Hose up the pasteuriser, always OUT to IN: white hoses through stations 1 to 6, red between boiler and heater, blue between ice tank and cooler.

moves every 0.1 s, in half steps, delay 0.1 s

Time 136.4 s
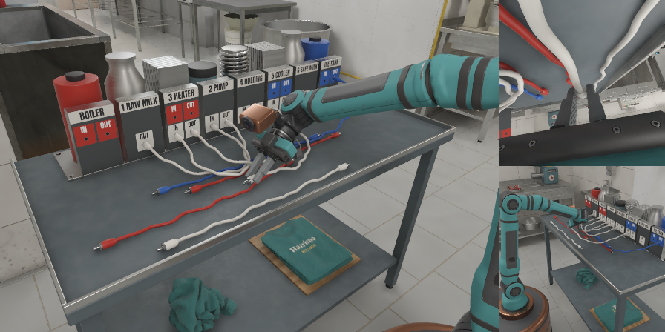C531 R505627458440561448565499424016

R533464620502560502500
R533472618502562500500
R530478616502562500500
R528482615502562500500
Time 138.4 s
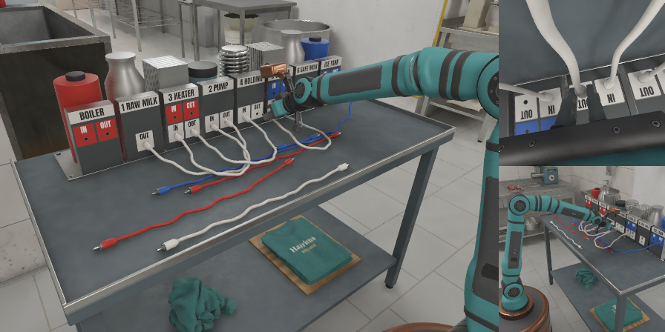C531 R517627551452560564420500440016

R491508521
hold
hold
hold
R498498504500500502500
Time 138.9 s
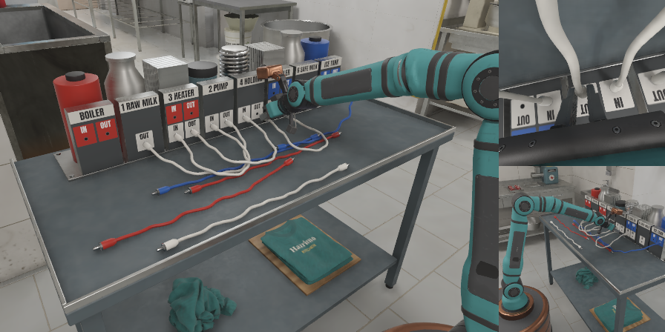C531 R515628554453560565419500441016

R495496510
R493496512
R493496512
R493496510
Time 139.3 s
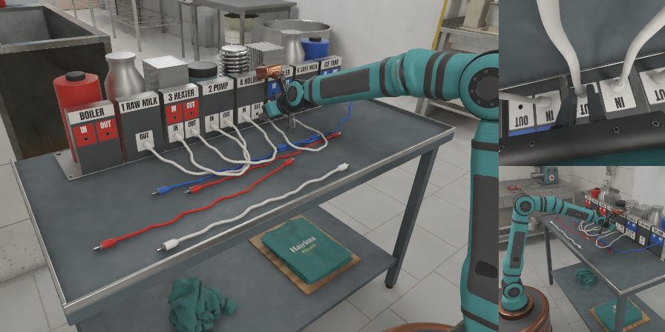C531 R514628555452560565419500441016

R493496510
R493496512
R491496515502500502500
R489496519
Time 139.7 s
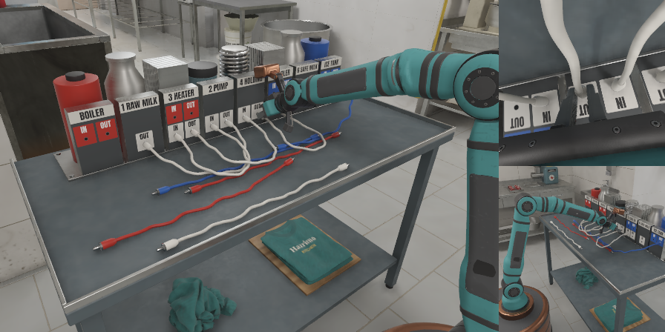C531 R513628557452560564419500441016

R487496521504500504500
R487496521506500504500
R485496525
R483496525
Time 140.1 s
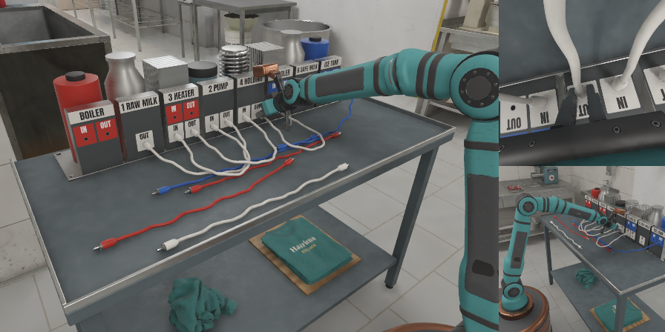C531 R512628559452559564420499440016

R485496523506502504500
R485496523
R487496521
R494496508504500502500
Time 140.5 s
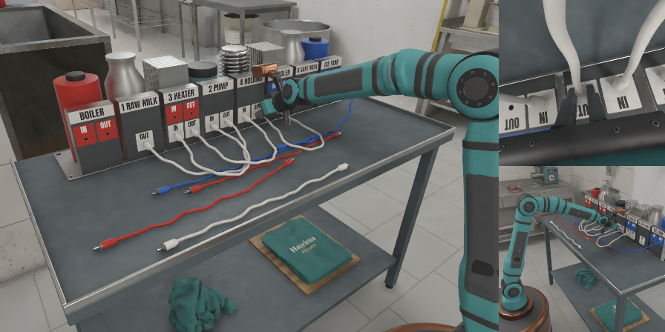C531 R511628559452559565419500441016

R504496498500500500500
R506496496
hold
hold
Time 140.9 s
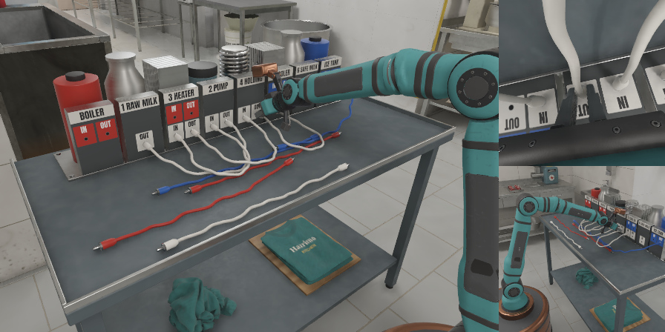C531 R511628559452559565419500441016

hold
R504496498500500500512
hold
hold
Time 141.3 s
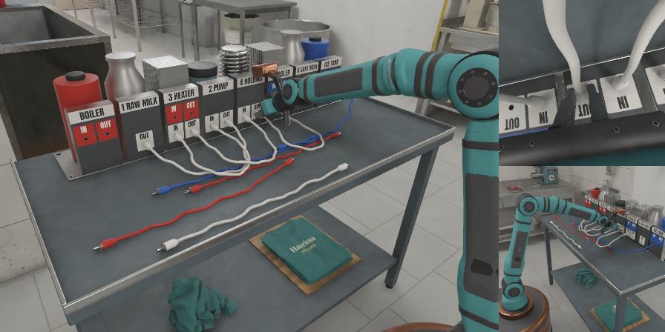C531 R511628559452559565419500441028

hold
R506488492
R513474483
R526458467500504500500
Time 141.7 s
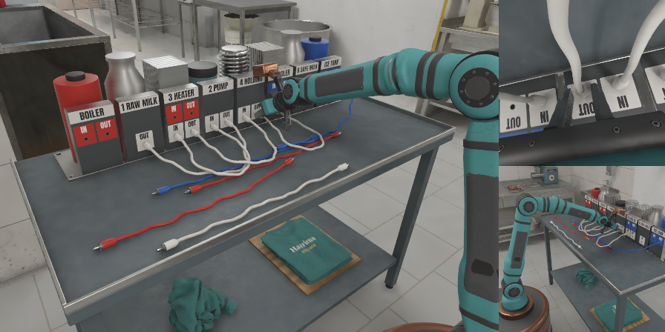C531 R512627558452559565419500441028

R539450448500512500500
R547454435500520500500
R548462433500526500500
R547472435500528500500
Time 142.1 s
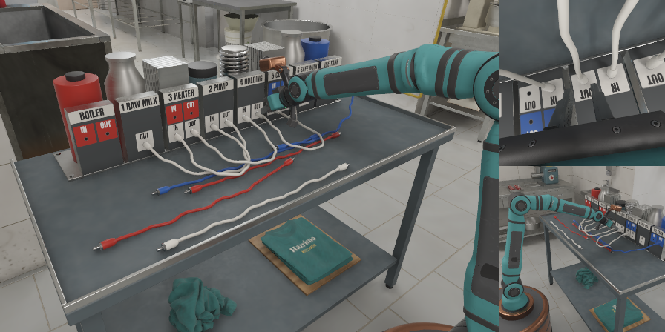C531 R519619548459559569414500449028

R547476437500532500500
R554478429500538498500
R560478421500544498500
R565480414500552500500
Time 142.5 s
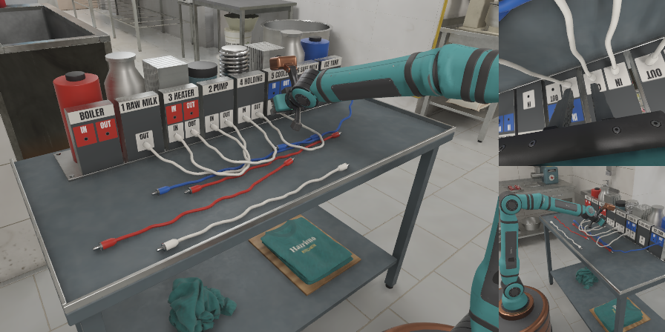C531 R528616536474560576405500468028

R569484408500556500500
R571488406500560500500
R571492404498560500500
R571496404498562500500
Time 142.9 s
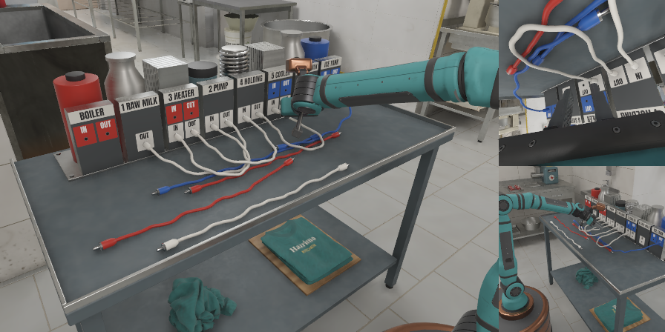C531 R540614520501560580400499502028

R569500406498560498500
R567504406498560498500
R567508406498560498500
R569512406498562500500
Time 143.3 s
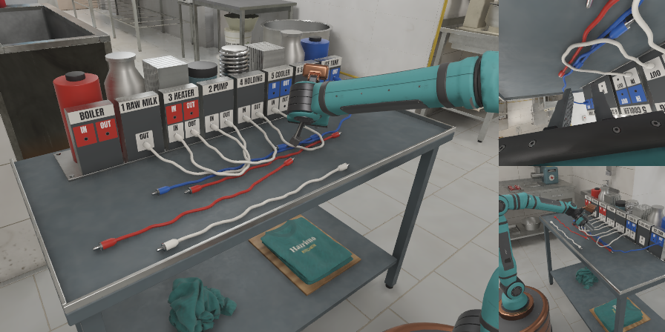C531 R551615504529560575407499537028

R569516406498562500500
R565522410496560500500
R560526419496556498500
R548528435496548498500
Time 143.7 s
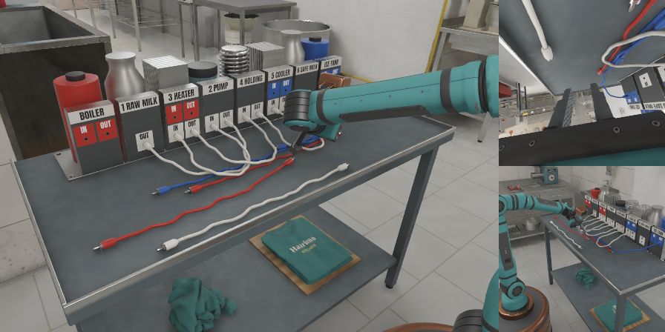C531 R562618489552560560425498567028

R536530456496538498500
R523524475496526500500
hold
hold
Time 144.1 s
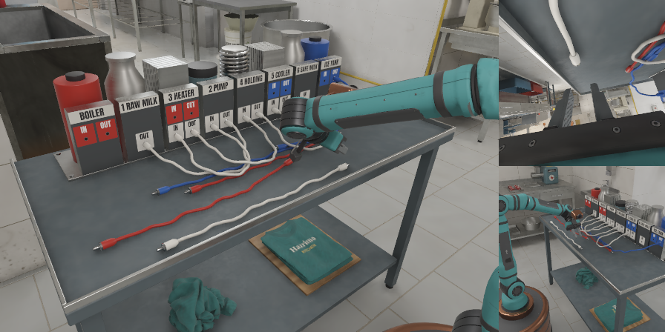C531 R567622484562561549439499579028

hold
hold
hold
R510512505
R519526511
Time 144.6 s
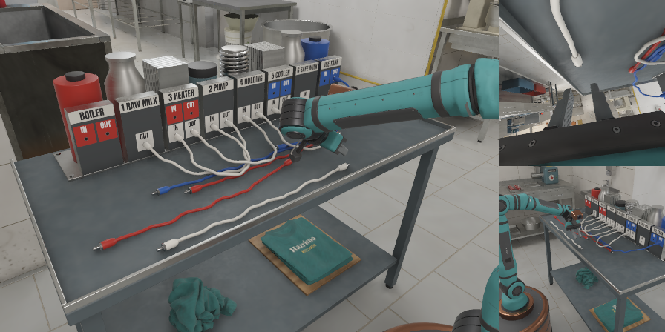C531 R567623484563561548439500579028

R527546517500502500500
R529556516
R525560515
R517556509
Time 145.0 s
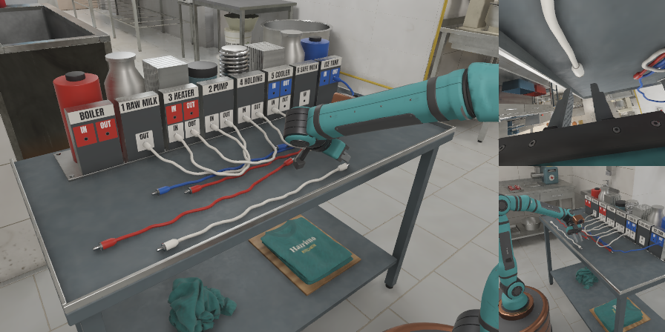C531 R572632487563561548440500580028

R508546504
R506534502
R504518500
hold
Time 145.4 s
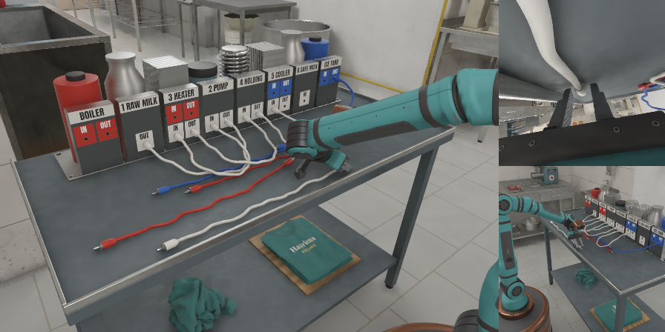C531 R573639487563561548440500580028

R502500498
R502500498500500500472
hold
hold
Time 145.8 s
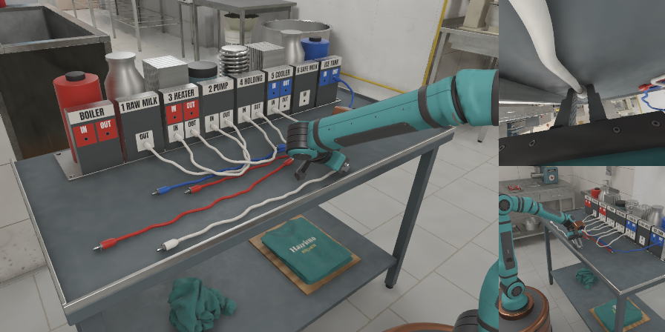C531 R573639487563561548440500580016

hold
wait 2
R502482504
R501464512
R500444532500492500500
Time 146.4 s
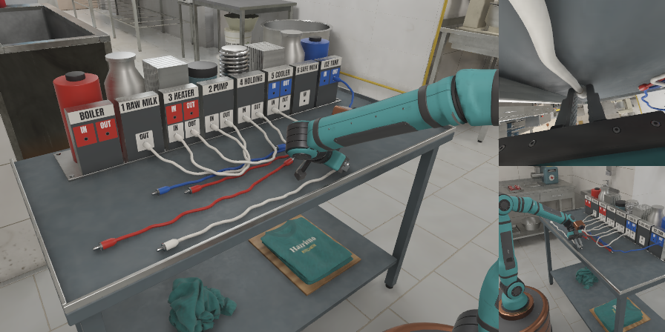C531 R573637488563561548440500580016

R501436554502480500500
R503438582502466500500
R504446602502456500500
R503456618502448500500
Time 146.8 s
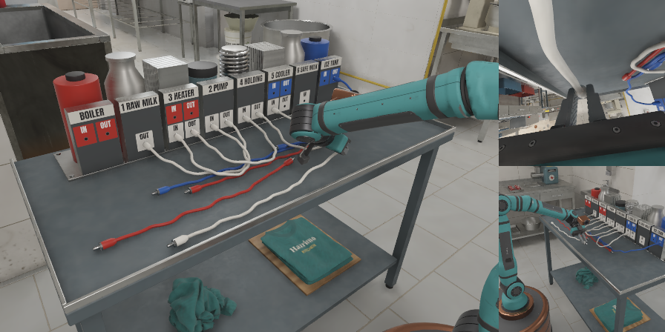C531 R572627501555561557428501569016

R503464622502444500500
R501472622502440500500
R501478620502440500500
R499484620504440502500
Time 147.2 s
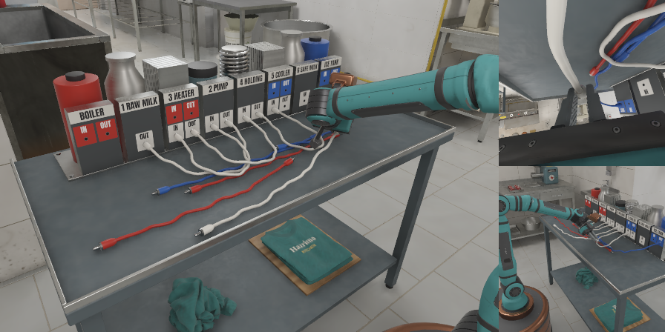C531 R572623522533561572409501541015

R499488618504440502500
R496492616502440502500
R496496612502442502500
R496498600502448502500
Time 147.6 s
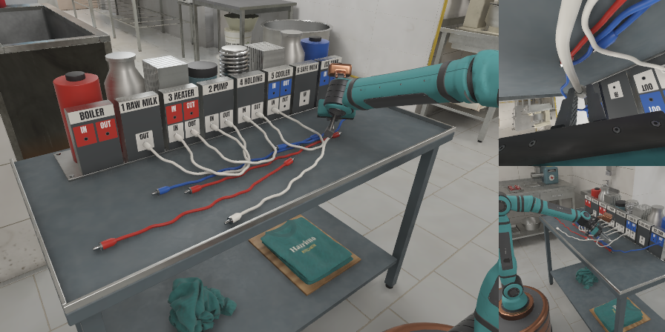C531 R572622543506561579400501507015

R495498586502454502500
R494498576502460502500
R496498568502464502500
R495500560502470502500
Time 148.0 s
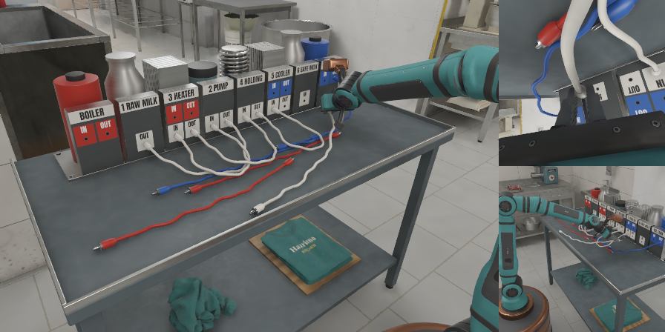C531 R571622557485561578402500481015

R497500552502472500500
R495500550502474500500
R495502552502472500500
R493502554500472500500
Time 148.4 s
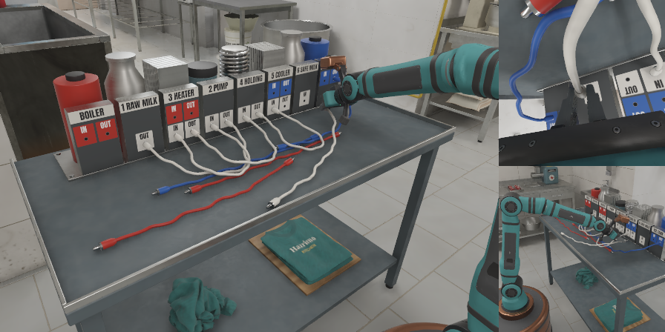C531 R570622567473560575406500466015

R489504557500470500500
R487502557502470500500
R483506563502470502500
R480514569502472502500
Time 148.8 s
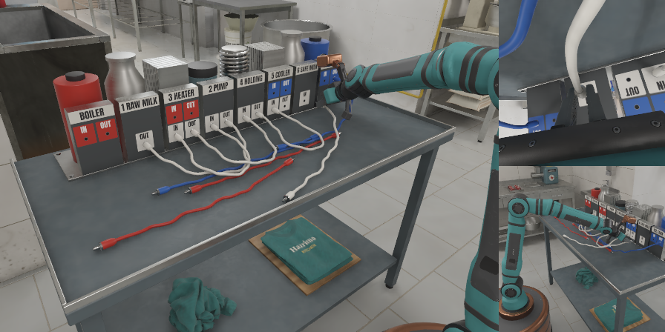C531 R568624577460560569414501450015

R476520567500476502500
R473522556
R480514535
R489506517
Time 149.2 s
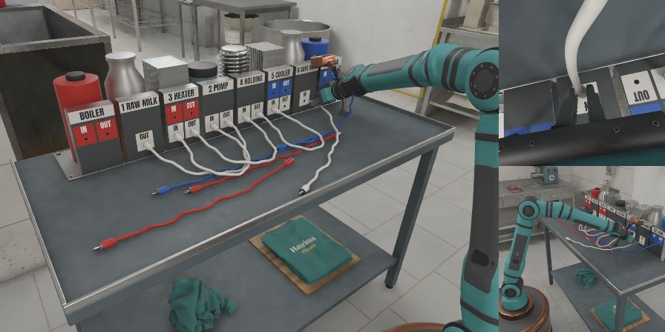C531 R564628588453560564419500441015

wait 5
R500498498
hold
hold
R494498502
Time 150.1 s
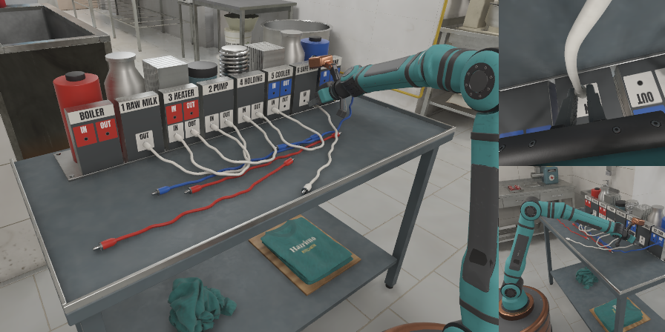C531 R563628589453560565419500441015

R490498507
R489498511
R491498513
R491496513
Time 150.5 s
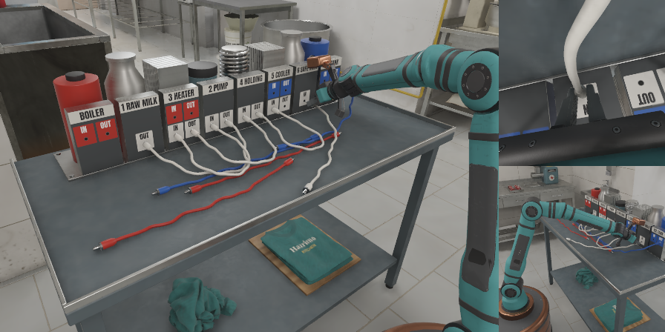C531 R561629590453560565419500441015

R491496511
R491496511502498500500
R489496513
R487496517504500502500
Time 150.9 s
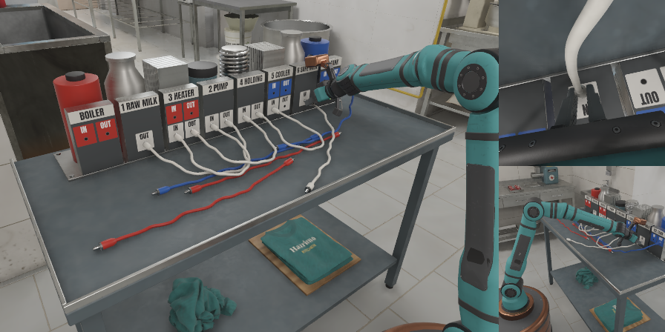C531 R560628592452560564420500440016

R487498519
R487498519504500504500
R483498521504500504500
R483498523
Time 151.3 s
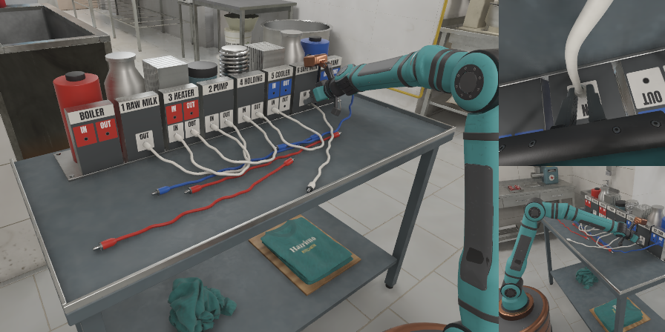C531 R558628594452559565420500440016

R485498519
hold
R489498517
R496498506504500500500
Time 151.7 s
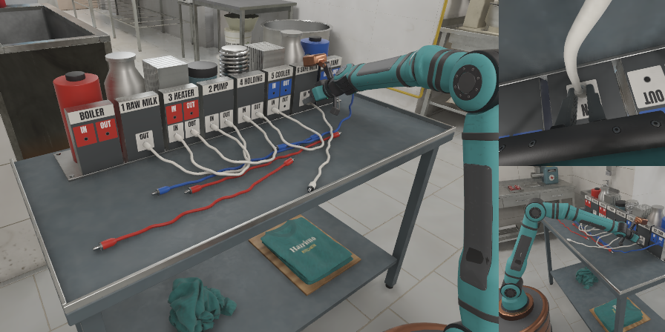C531 R558628594452559565419500441016

R504498494500500498500
R506498492
hold
hold
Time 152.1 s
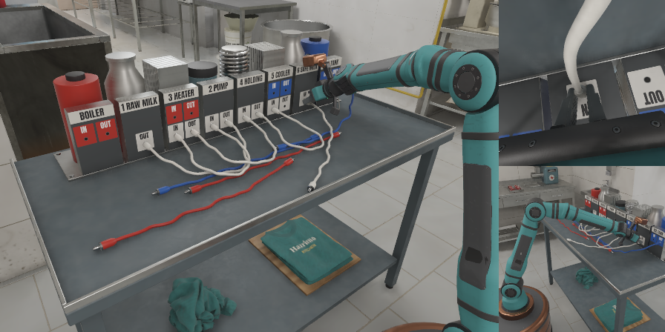C531 R558628594453559565419500441016

hold
R502496496500500500500 B500500500
hold
hold
hold
R502496498
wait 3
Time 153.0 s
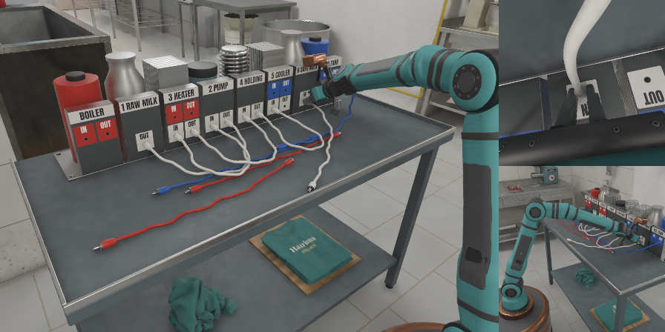C531 R558628594453559565419500441016

R502496498500500500512
hold
hold
R500498498
R502496494
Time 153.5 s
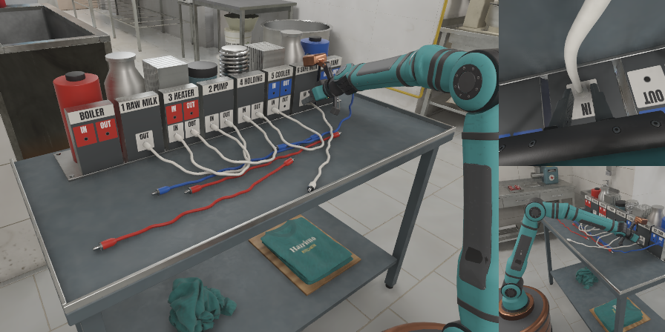C531 R558628594453559565419500441028

R505482482
R510466463500498500500
R511454437500494500500
R507450415500488500500
